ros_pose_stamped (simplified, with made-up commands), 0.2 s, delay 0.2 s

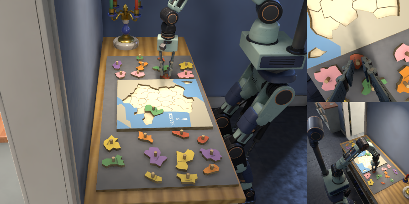R 488 10 851, 0 0 -100, 99 -13 0, 24. Base. Camera 692 1477 1650, -8 -83 -55, -100 8 3
pose: {position: {x: 0.4879, y: 0.0098, z: 0.8510}, orientation: {x: -0.750, y: -0.661, z: -0.001, w: 0.000}}
gripper: {position: 0.0235}
base: {forward: 0.0000, left: 0.0000, turn_left: 0.000}

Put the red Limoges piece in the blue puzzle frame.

pose: {position: {x: 0.4881, y: 0.0098, z: 0.8472}, orientation: {x: -0.750, y: -0.662, z: -0.002, w: 0.000}}
gripper: {position: 0.0000}
